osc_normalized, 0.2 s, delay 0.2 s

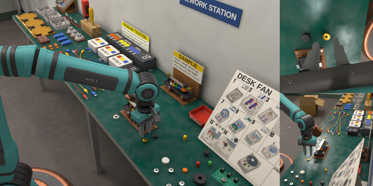R 487 -379 860, 0 0 -100, -99 15 0, 27. Camera -124 -869 1639, 61 52 -60, 64 -76 0

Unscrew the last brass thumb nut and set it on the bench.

[0.134, 0.229, 0.116, -0.005, -0.002, -0.232, 0.50]
